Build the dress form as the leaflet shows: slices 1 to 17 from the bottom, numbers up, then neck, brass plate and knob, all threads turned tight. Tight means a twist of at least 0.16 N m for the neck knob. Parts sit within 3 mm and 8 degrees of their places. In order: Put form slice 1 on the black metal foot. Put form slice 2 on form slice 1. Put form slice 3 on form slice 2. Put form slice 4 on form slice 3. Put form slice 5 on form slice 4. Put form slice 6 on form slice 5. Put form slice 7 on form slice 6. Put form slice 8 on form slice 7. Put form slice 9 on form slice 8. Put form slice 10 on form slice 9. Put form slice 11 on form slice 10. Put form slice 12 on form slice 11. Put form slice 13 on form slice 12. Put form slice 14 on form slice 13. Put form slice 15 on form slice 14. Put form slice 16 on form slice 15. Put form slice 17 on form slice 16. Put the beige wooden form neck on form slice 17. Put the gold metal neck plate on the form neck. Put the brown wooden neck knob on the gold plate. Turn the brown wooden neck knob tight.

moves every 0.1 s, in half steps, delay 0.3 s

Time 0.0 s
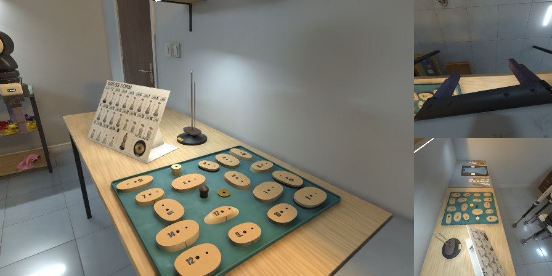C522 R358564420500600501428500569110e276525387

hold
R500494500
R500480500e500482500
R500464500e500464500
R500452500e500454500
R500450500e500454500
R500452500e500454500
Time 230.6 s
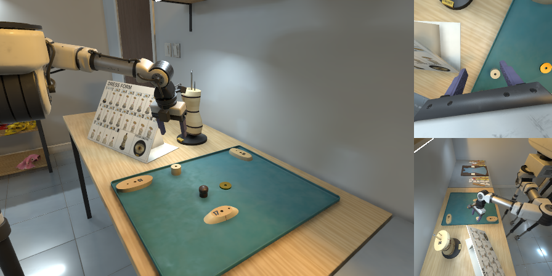C522 R468584446511596525591501459073e373513429

R437552422483544515500
R448542437487536513500
R459532451489528511500
R470522468492518507500
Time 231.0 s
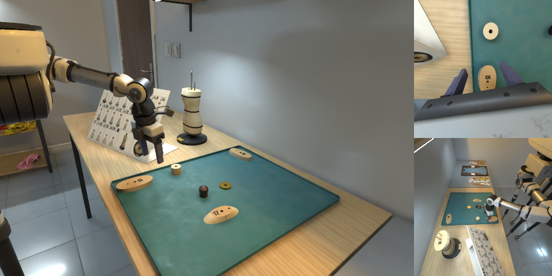C522 R453597426505600507570501428073e362516423

R481514481496510504500
R491506493498506502500
hold
hold
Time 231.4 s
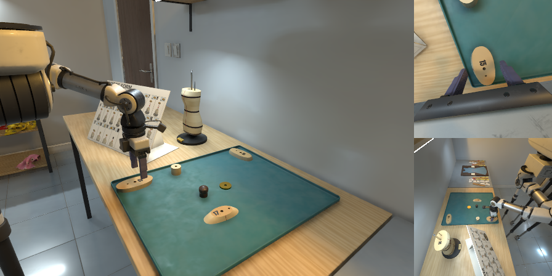C522 R446603419501600501558500419073e359517421

R504506504
R511516507
R517528513
R521538515
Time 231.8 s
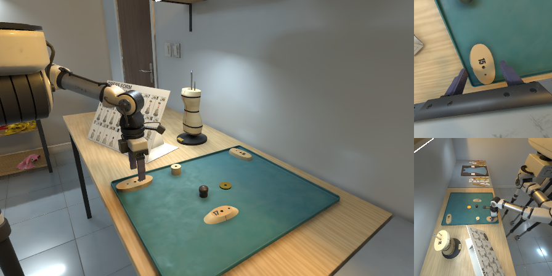C522 R446603419500600501557500418073e360518421

R513536509
R500526500500502500500
R481514489
R469506480
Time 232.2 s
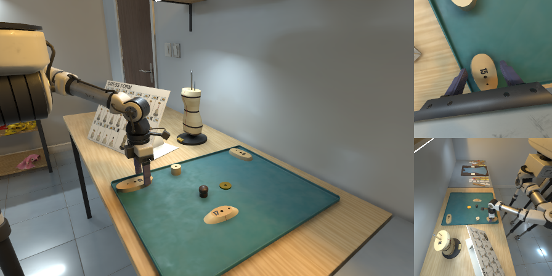C522 R450610421500600500557500418073e364523424

R471504480
R481506485
R492506495
hold
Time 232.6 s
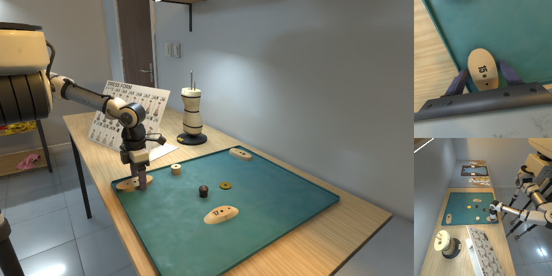C522 R445613418500600500556500417073e360523421

R498502500500500500487
hold
hold
hold
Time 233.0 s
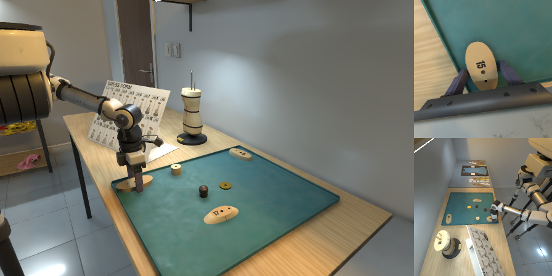C522 R444613417500600501556501417073e359523420

hold
hold
hold
hold
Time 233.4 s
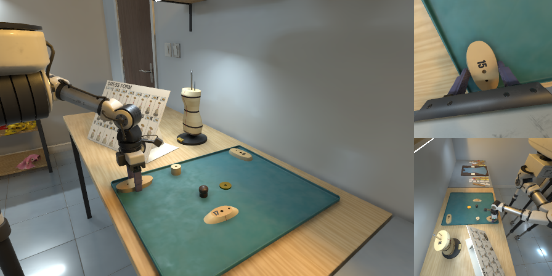C522 R443613417500600501556501417064e359523420

R510502499498498500508
R520502499
R536502500500500500500
R550502501
R570502503
R586502504
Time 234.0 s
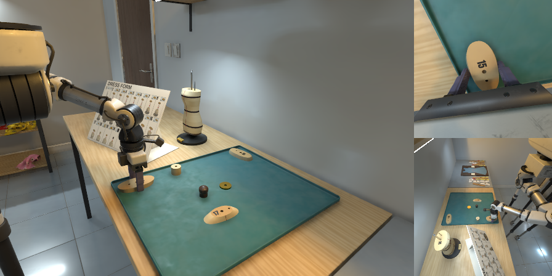C522 R446613417500600501557501418064e362524423

R596502504
R600502503
R603502505e603518535
R601502511e600516527
